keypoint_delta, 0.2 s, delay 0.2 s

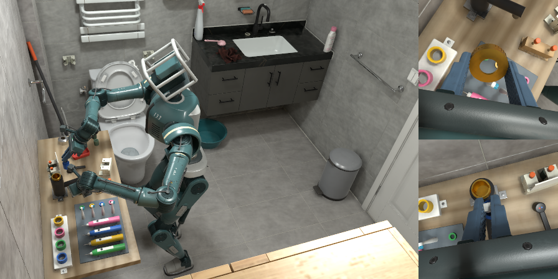R -540 1285 1300, -58 79 -19, -31 -1 95, 9. L -435 1305 1134, -36 80 47, 78 -1 62, 46. Base. Camera 1492, 6 65 76, 100 -9 0

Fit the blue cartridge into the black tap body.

R498506484499499504504499487 L500500500493500494508500506 B500500500
